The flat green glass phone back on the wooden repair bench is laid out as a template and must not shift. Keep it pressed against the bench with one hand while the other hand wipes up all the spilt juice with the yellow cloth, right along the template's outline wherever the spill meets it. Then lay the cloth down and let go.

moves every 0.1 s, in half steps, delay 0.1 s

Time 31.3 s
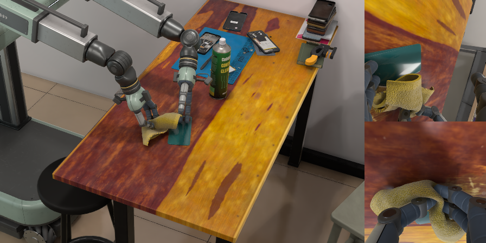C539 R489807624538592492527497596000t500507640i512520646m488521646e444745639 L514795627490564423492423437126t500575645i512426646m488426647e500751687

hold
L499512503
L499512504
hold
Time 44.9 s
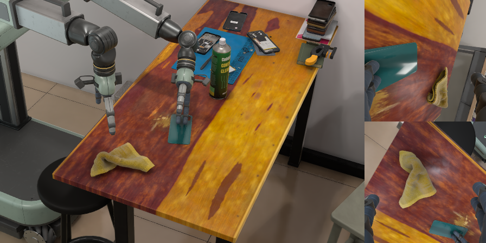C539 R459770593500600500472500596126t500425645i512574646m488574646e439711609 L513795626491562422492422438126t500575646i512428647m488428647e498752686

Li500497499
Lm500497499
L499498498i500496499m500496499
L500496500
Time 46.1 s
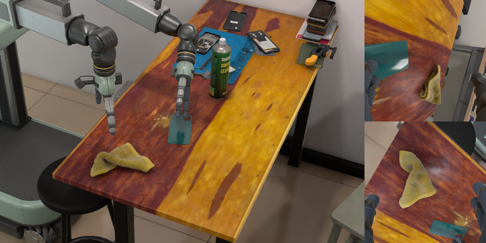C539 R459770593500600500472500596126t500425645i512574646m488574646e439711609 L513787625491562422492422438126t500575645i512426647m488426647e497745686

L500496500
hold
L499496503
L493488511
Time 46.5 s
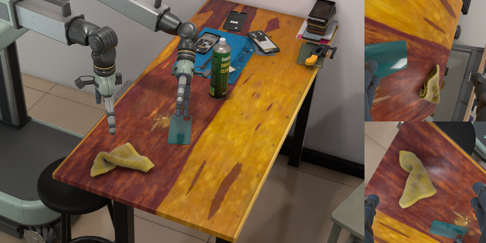C539 R459770593500600500472500596126t500425645i512574646m488574646e439711609 L513787625491562422492422438126t500575645i512426647m488426647e497744686

L486478521
L472460538
L462446552
L452436566
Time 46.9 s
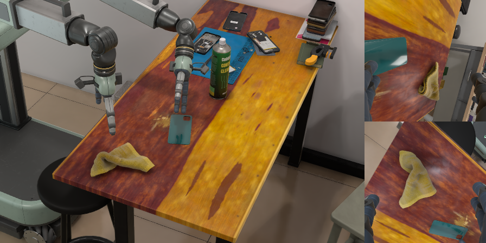C539 R459770593500600500472500596126t500425645i512574646m488574646e439711608 L510783629491562422492422438126t500575645i512426647m488426647e493740691

L447432576
L441436582
L439442585
L439452585
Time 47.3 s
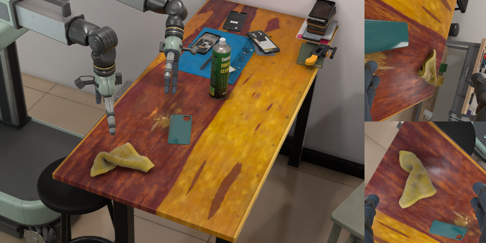C539 R459770593500600500472500596126t500425645i512574646m488574646e439711608 L500772642491562422492422438126t500575645i512426646m488426647e482730704

L444462579
L453472564
L467480547
L481490527
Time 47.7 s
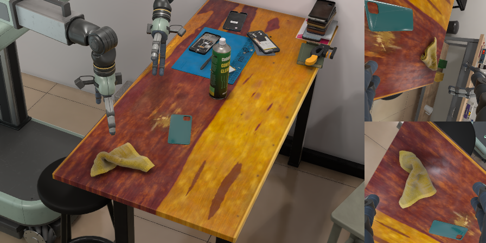C539 R459770593500600500472500596126t500425645i512574646m488574646e439711608 L491765655491562422492422438126t500575645i512426646m488426647e473726715

hold
hold
L500498500
hold
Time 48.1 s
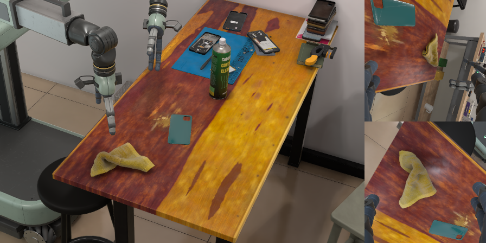C539 R459770593500600500472500596126t500425645i512574646m488574646e439711609 L489765658491562422492422438126t500575645i512426646m488426647e473725716

hold
hold
hold
hold
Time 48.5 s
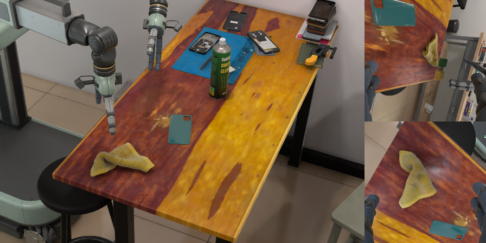C539 R459770593500600500472500596126t500425645i512574646m488574646e439711609 L489765658491562422492422438126t500575645i512426646m488426647e473725716

hold
hold
hold
hold
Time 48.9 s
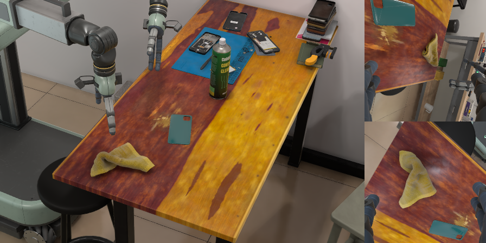C539 R459770593500600500472500596126t500425645i512574646m488574646e439711609 L489764658491562422492422438126t500575645i512426646m488426647e473725716

hold
hold
hold
hold
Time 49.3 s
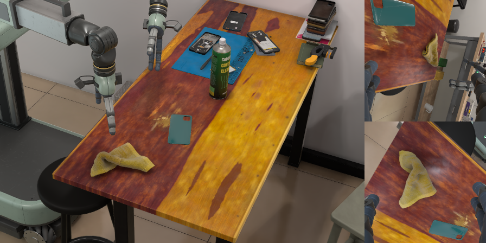C539 R459770593500600500472500596126t500425645i512574646m488574646e439711609 L489765658491562422492422438126t500575645i512426646m488426647e473725716

hold
hold
hold
hold
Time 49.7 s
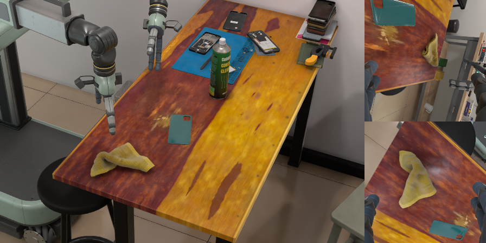C539 R459770593500600500472500596126t500425645i512574646m488574646e439711609 L489765658491562422492422438126t500575645i512426646m488426647e473725716

done
